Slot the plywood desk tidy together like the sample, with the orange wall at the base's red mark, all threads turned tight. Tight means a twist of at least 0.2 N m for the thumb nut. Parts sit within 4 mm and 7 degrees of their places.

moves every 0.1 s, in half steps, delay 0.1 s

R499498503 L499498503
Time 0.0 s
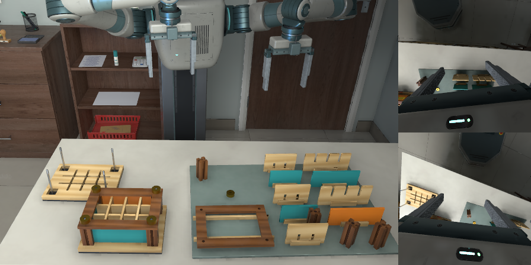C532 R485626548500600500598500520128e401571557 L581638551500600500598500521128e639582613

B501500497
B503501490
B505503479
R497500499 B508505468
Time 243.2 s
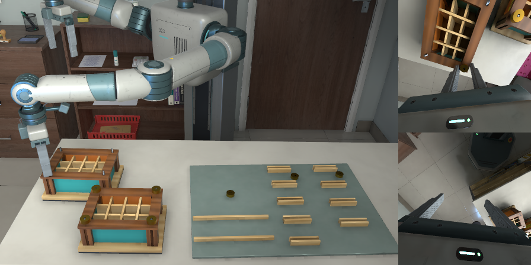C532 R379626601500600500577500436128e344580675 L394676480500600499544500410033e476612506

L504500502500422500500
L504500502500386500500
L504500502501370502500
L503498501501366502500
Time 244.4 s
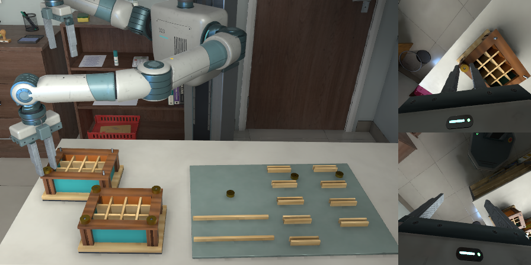C532 R379626601500600500577500436128e344580675 L394676480500600500535500594033e476612506

L503498501500368500500
L503498501500366500500
L503498501500366500500
L504498502500366500500
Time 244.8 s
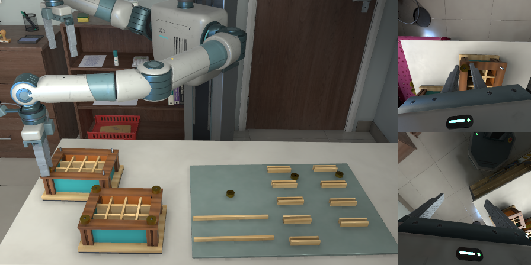C532 R379626601500600500577500436128e344580675 L394676480500600500464500593033e476612506

L504498502500366500500
L503498501500366500500
L504498500500366500500
L504498500500366500500
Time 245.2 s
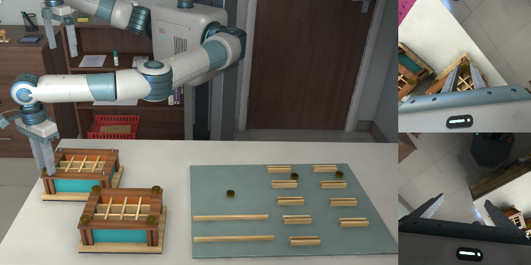C532 R379626601500600500577500436128e344580675 L394676480500600500404500528033e476612506

L504498500500366500500
L503498501500366500500
L504498502500366500500
L504498502500368500500
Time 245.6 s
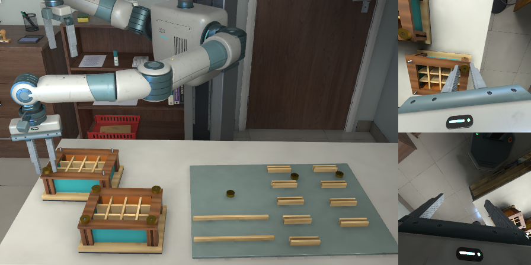C532 R379626601500600500577500436128e344580675 L394676480500600500410500457033e476612506

L504498502500368500500
L503498501500366500500
L503498501500366500500
L503498501500398500500
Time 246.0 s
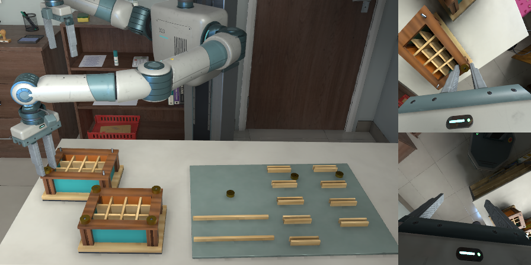C532 R379626601500600500577500436128e344580675 L394676480500600500479500402033e476612506

L505498501500444500500
hold
L504498500500496500467
L503498501
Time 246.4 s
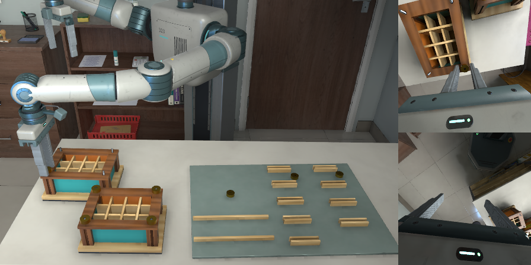C532 R379626601500600500577500436128e344580675 L394676480500600500494500400028e476612506

hold
hold
L503498501500502500500
L503498501500532500500
L503498501500578500500
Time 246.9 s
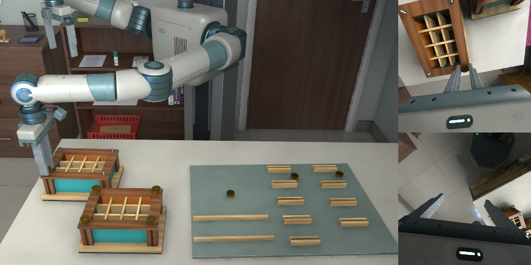C532 R379626601500600500577500436128e344580675 L394676480500600500483500401024e476612506

L503498501500614500500
L503498501500628500500
L502498503500632500500
L502498503500634500500
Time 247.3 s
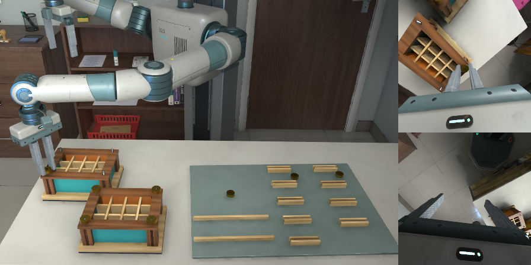C532 R379626601500600500577500436128e344580675 L394676480500600500419500441024e476612506

L502498503500634500500
L502498503500634500500
L504498502500634500500
L504498502500634500500
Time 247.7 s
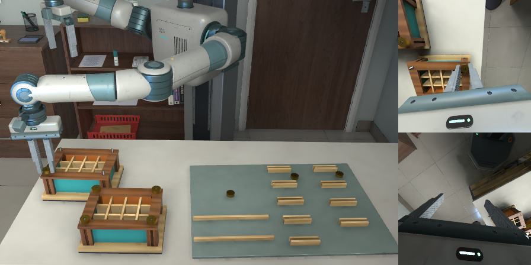C532 R379626601500600500577500436128e344580675 L394676480500600499400500509024e476612506

L505498504500634500500
L505498504500634500500
L505498504502634499500
L505498504502634499500
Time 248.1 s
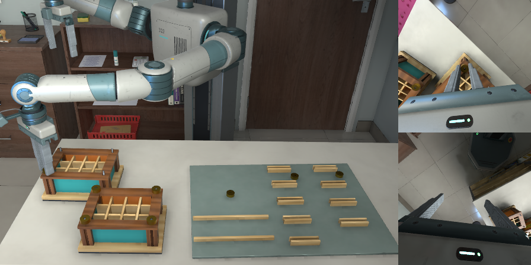C532 R379626601500600500577500436128e344580675 L394676480499600500448500585024e476612505

L505498504502634499500
L505498504500634500500
L505498501500634500500
L505498501500634500500
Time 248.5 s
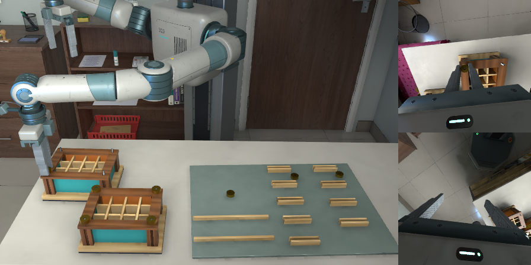C532 R379626601500600500577500436128e344580675 L394676480499600500527500596024e476612505

L505498501499634498500
L505498501499634498500
L505498501500634500500
L505498501500634500500
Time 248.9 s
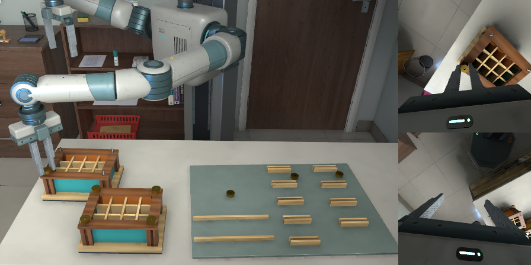C532 R379626601500600500577500436128e344580675 L394676480500600500589500546024e476611506

L505498501500634500500
L504498500500634500500
L504498500500634500500
L504498500500634500500
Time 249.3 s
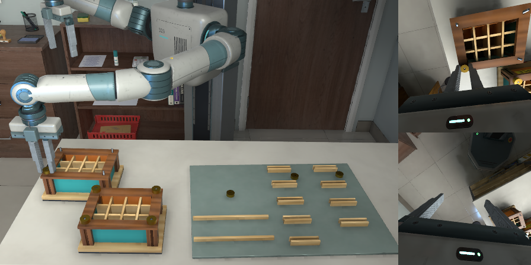C532 R379626601500600500577500436128e344580675 L394676480500600500594500466024e476611506

L504498500500634500500
L503498501500632500500
L503498501500600500500
L503498501500556500500
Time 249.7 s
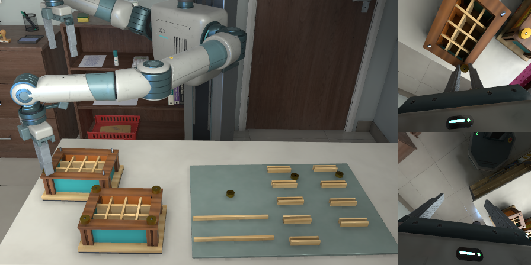C532 R379626601500600500577500436128e344580675 L394676480500600500552500415024e475611506

hold
hold
hold
L503498501500500500510
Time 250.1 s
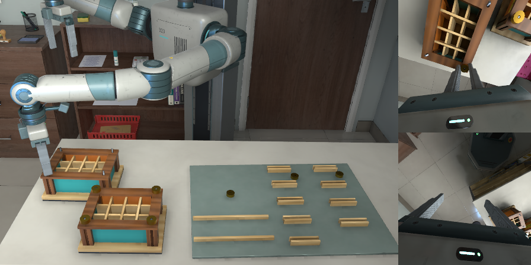C532 R379626601500600500577500436128e344580675 L394676480501600500545500411024e475611506

L503498501500500500509
hold
hold
hold
L504498502498468501500
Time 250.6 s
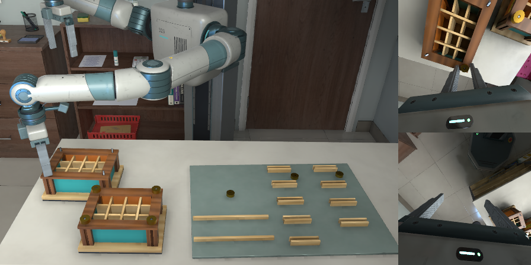C532 R379626601500600500577500436128e344580675 L394676480501600500545500411033e475611506

L503498501498424501500
L503498501500386500500
L504498500500370500500
L504498502500366500500
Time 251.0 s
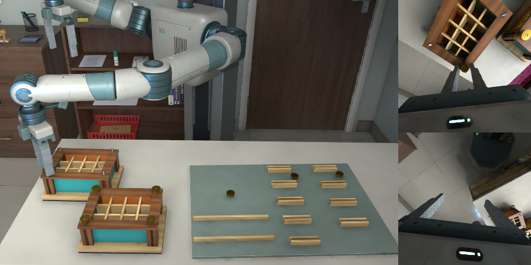C532 R379626601500600500577500436128e344580675 L394676480501600500586499449033e475611506

L504500502500366500500
L504498502501366502500
L503498501501366502500
L503498501500366500500
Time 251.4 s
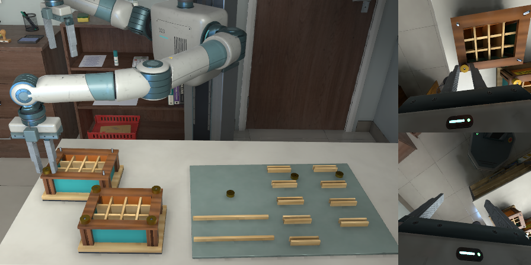C532 R379626601500600500577500436128e344580675 L394676480500600501598500519033e476611506

L503498501500368500500
L503498501500368500500
L503498501498366501500
L504498500498366501500
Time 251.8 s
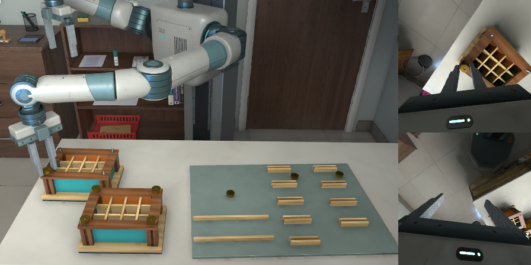C532 R379626601500600500577500436128e344580675 L394676480500600501554499584033e476611506

L504498502500366500500
L503498501500366500500
L503498501500366500500
L503498501500366500500
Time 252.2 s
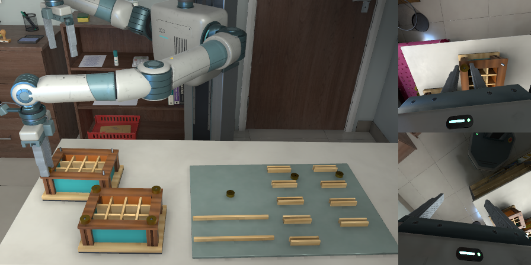C532 R379626601500600500577500436128e344580675 L394676480500600500464500593033e476611506

L505498501500366500500
L505498501498366501500
L503498501498366501500
L503498501500366500500
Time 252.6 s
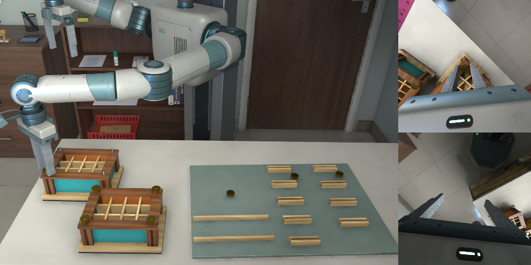C532 R379626601500600500577500436128e344580675 L394676480500600500412500547033e476612505

L503498501500366500500
L504498502500366500500
L504498502500368500500e491512505
L503498501500366500500
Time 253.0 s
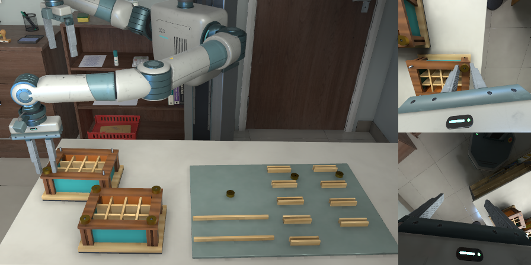C532 R379626601500600500577500436128e344580675 L394676480500600500409500458033e476612506

L503498501500366500500
L504498502500366500500
L504498502500368500500
L505498501500400500500
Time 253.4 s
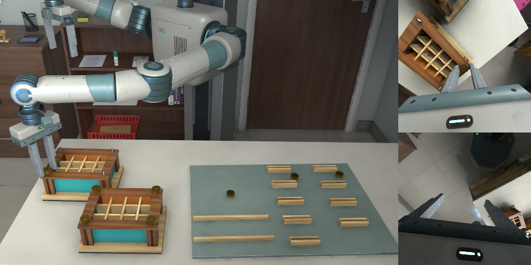C532 R379626601500600500577500436128e344580675 L394676480500600500460500408033e475613506

L504498500500444500500
hold
L503498501500496500467
hold
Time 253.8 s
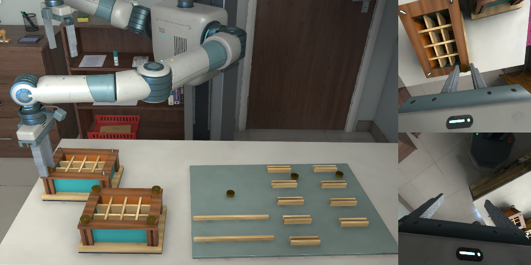C532 R379626601500600500577500436128e344580675 L394676480501600500494500400031e475613506

hold
hold
hold
L504498502500532500500
L504498502500576500500
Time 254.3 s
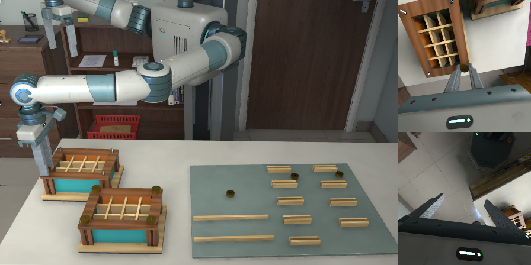C532 R379626601500600500577500436128e344580675 L394676480501600500493500400024e475613506

L504498502500614500500
L504498502500630500500
L504498502500634500500
L504498502500634500500
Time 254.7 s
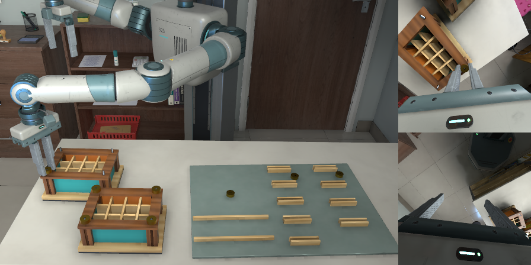C532 R379626601500600500577500436128e344580675 L394676480500600499432500426024e476613506

L504498502500634500500
L504498502500634500500
L504498502500634500500
L504498502500634500500
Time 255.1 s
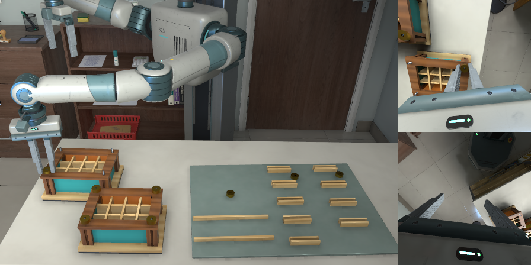C532 R379626601500600500577500436128e344580675 L394676480500600499400500500024e476612505

L504498502502634499500
L504498502502634499500
L504498502500634500500
L504498502500634500500
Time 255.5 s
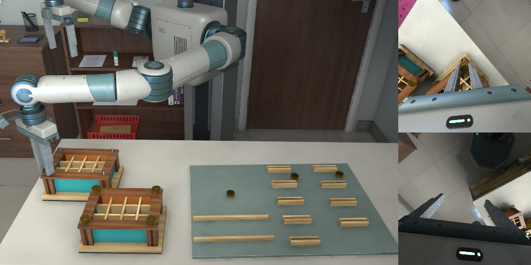C532 R379626601500600500577500436128e344580675 L394676480500600500440500580024e476612506

L504498502500634500500
L504498502500632500500
L505498501500632500500
L505498501500634500500
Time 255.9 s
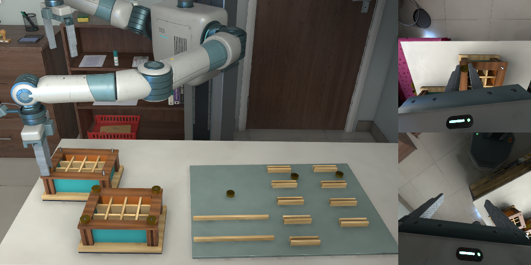C532 R379626601500600500577500436128e344580675 L394676480500600500507500600024e476612506

L505498501500634500500
L505498501500634500500
L505498501500634500500
L505498501500634500500
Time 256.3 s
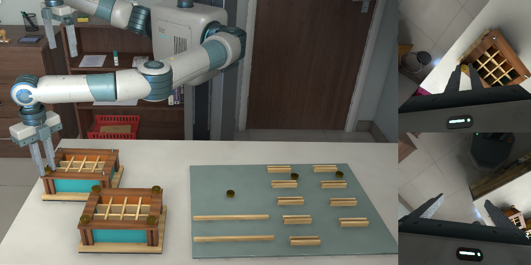C532 R379626601500600500577500436128e344580675 L394676480500600500578500563024e476612506

L505498501500634500500
L505498501500634500500
L505498501500634500500
L504498500500634500500
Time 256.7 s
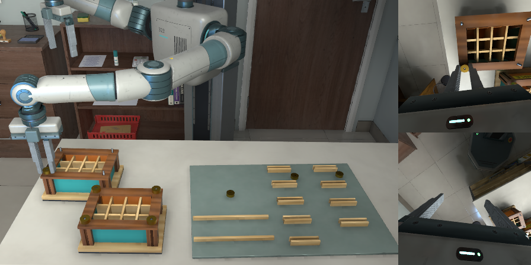C532 R379626601500600500577500436128e344580675 L394676480500600500597500476024e476612506

L504498500500634500500
L503498501500632500500
L503498501500600500500
L503498501500556500500
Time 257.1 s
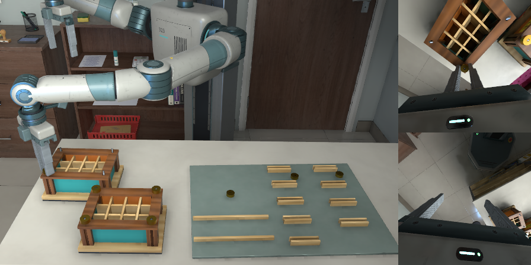C532 R379626601500600500577500436128e344580675 L394676480500600500553500415024e475611506

hold
hold
hold
hold
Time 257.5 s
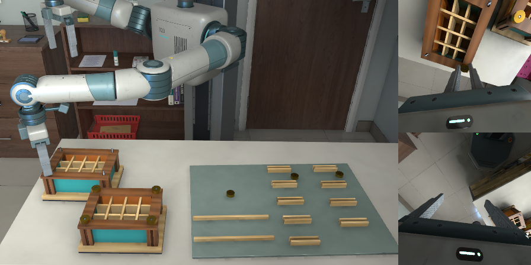C532 R379626601500600500577500436128e344580675 L394676480501600500545500411024e475611506

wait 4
L501498502500500500510
L501498502500500500509
hold
hold
L505498501498488501500
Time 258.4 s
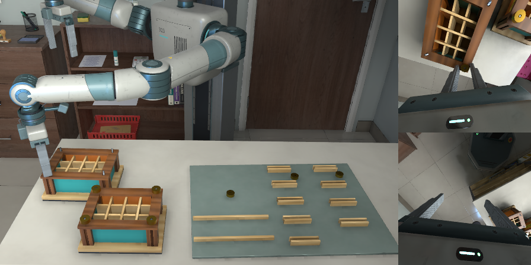C532 R379626601500600500577500436128e344580675 L394677480501600500545500411033e475611506

L505498501498448501500
L504498500500406500500
L503498501500380500500
L504498502500372500500
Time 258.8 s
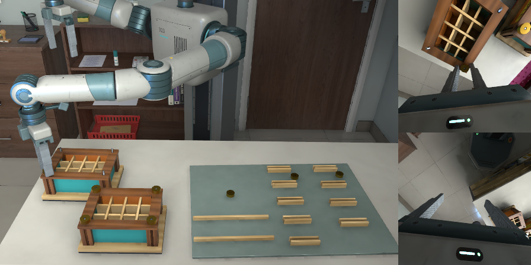C532 R379626601500600500577500436128e344580675 L394676480501600500580499440033e475611506

L504498502500370500500
L503498501501368502500
L503498501501368502500
L503498501500368500500
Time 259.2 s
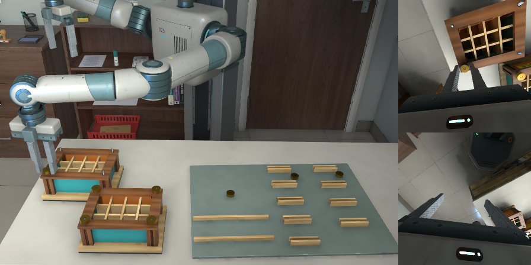C532 R379626601500600500577500436128e344580675 L394676480500600500600500506033e475612506

L504498502500370500500
L504498502500370500500
L503498501498370501500
L503498501498368501500
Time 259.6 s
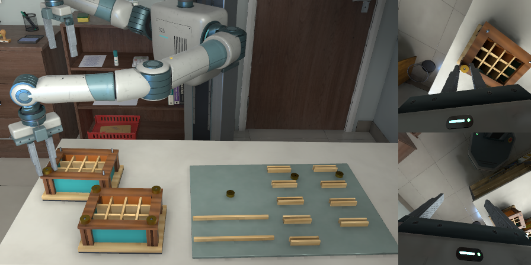C532 R379626601500600500577500436128e344580675 L394677480500600501557500582033e475612506

L503498501500368500500
L503498501500368500500
L503498501500370500500
L504498502500370500500
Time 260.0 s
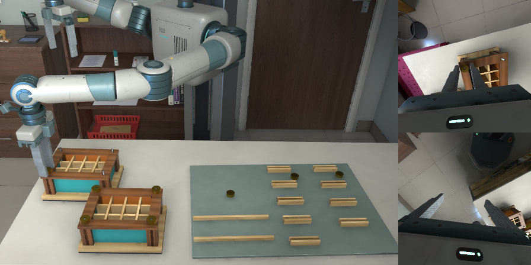C532 R379626601500600500577500436128e344580675 L394677480500600500490500599033e475612506

L504498502500370500500
L504498500498368501500
L503498501498368501500
L503498501498368501500
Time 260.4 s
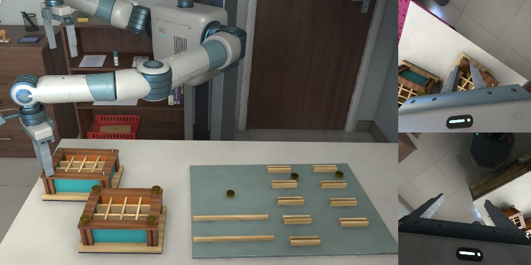C532 R379626601500600500577500436128e344580675 L394677480500600500416500554033e476612506

L504498502500370500500
L504498500500370500500
L503498501500370500500
L503498501500368500500
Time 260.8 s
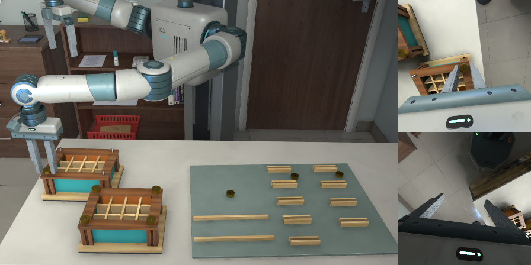C532 R379626601500600500577500436128e344580675 L394677480500600500403500476033e475612506

L504498502500368500500
L504498502500382500500
L504498502500424500500
L503498501500464500500
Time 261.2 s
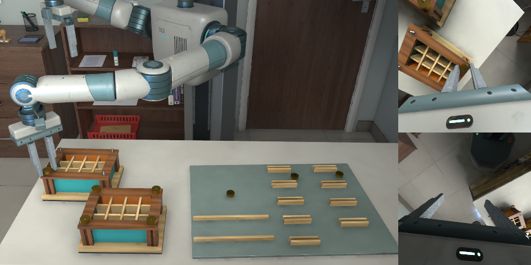C532 R379626601500600500577500436128e344580675 L394677480501600500441500419033e475612506

hold
L503498501498498501467
hold
hold
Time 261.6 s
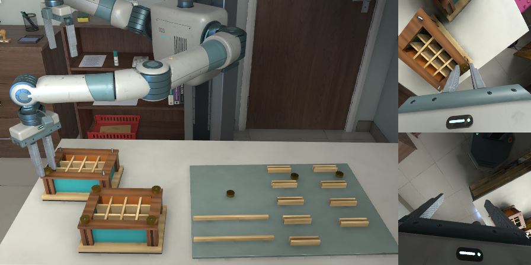C532 R379626601500600500577500436128e344580675 L394677480501600499445500416024e475612506

hold
L505498501500514500500
L505498501500554500500
L505498501500594500500
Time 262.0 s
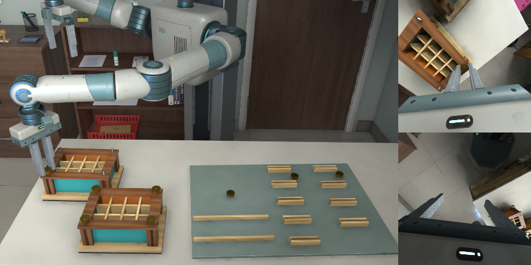C532 R379626601500600500577500436128e344580675 L394677480500600499436500423024e475612506

L504498500500622500500
L503498501500630500500
L503498501500630500500
L503498501500630500500
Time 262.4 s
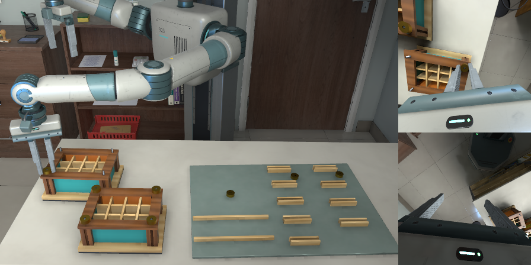C532 R379626601500600500577500436128e344580675 L394677480500600499400500498024e476612506

L503498501500630500500
L503498501500632500500
L503498501500632500500
L503498501500632500500
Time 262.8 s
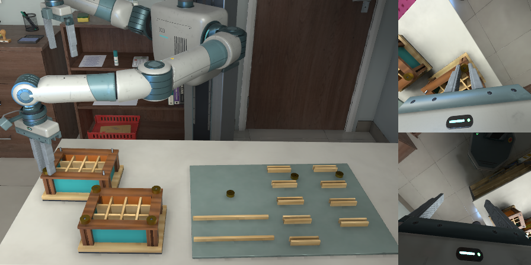C532 R379626601500600500577500436128e344580675 L394677480500600500423500563024e476612505

L501498502500630500500
L501498502500630500500
L501498502500630500500
L501498502500632500500
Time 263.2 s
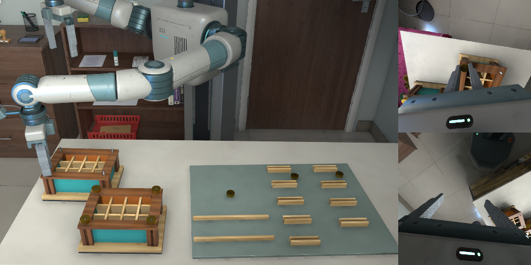C532 R379626601500600500577500436128e344580675 L394677480500600500492500600024e476612505

L501498502500632500500
L501498502500632500500
L502498503500632500500
L502498503500632500500
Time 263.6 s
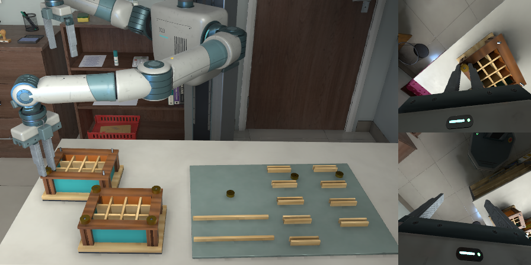C532 R379626601500600500577500436128e344580675 L394677480500600500566500575024e476611506

L502498503500632500500
L502498503500630500500
L502498503500630500500
L503498505500632500500
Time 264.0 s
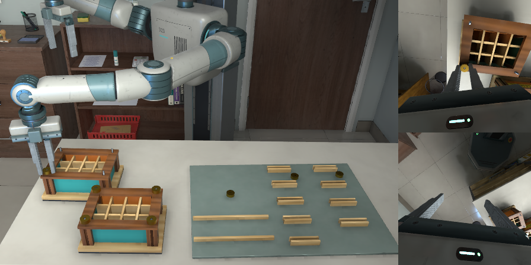C532 R379626601500600500577500436128e344580675 L394677480500600500600500494024e476611506

L503498505500632500500
L503498505500632500500
L503498505502632499500
L505498504499618498500
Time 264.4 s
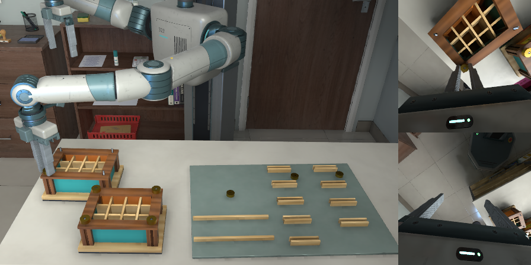C532 R379626601500600500577500436128e344580675 L394677480500600500572500431024e476611506

L505498504499578498500
hold
hold
hold
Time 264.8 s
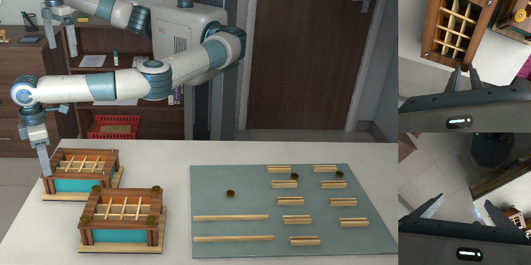C532 R379626601500600500577500436128e344580675 L394677480500600500544500410024e476611506

hold
L504498502500500500500
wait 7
L503498501500500500510
L503498501500500500509
